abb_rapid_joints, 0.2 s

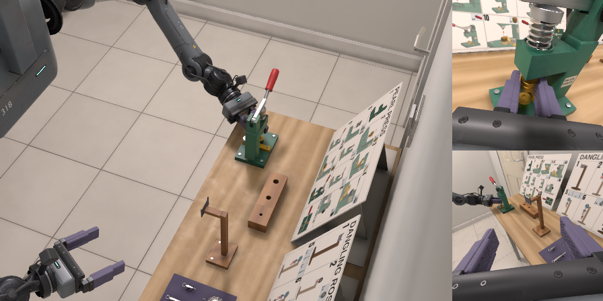R joints -44 73 21 127 -16 26 -125, 410 -245 1057, 49 85 -21, 86 -50 0, 94. L joints 23 67 -73 85 29 19 -113, 538 374 858, 84 -50 -22, -51 -86 0, 25. Torso joints 446. Base. Camera 887 -755 2114, -25 61 -75, 93 37 0
T_ROB_R: MoveAbsJ [-44.4,72.6,21.5,126.7,-15.9,25.6,-124.7], vmax, fine, tool0;
T_ROB_R: g_MoveTo 94.0;
T_ROB_L: MoveAbsJ [23.1,66.8,-73.3,84.8,29.4,18.9,-113.3], vmax, fine, tool0;
T_ROB_L: g_MoveTo 25.1;
Set_torso [445.6];
Set_base [0.0,0.0,0.0];

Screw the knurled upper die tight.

T_ROB_R: MoveAbsJ [-44.4,72.6,21.4,126.7,-15.8,25.6,-124.7], vmax, fine, tool0;
T_ROB_L: MoveAbsJ [23.0,66.6,-73.2,84.5,29.7,19.2,-113.3], vmax, fine, tool0;
Set_base [0.0,0.1,0.0];
